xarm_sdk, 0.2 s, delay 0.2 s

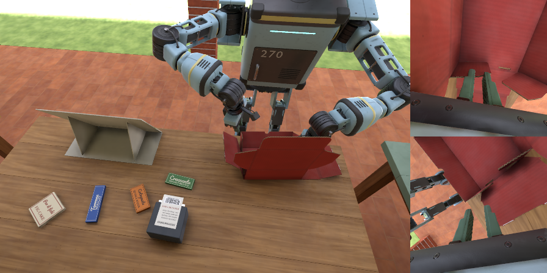R 420 -171 185, -16 20 -97, 93 -31 -21, 22. L 475 105 88, 2 -1 -100, -100 -8 -2, 15. Base. Camera 1016 -225 867, -61 -8 -79, -13 99 0
right.set_servo_cartesian([420.1, -171.5, 184.8, -167.6, -8.0, 69.9])
right.set_gripper_position(169)
left.set_servo_cartesian([475.2, 105.3, 88.0, -179.0, -0.5, -85.7])
left.set_gripper_position(120)
base.move(0.0, 0.0, 0.0)

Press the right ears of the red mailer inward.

right.set_servo_cartesian([414.4, -144.7, 164.3, -175.4, -3.8, 85.9])
right.set_gripper_position(701)
left.set_servo_cartesian([476.2, 109.8, 73.9, -180.0, -0.1, -85.4])
left.set_gripper_position(126)
base.move(-0.2, -0.1, 0.0)
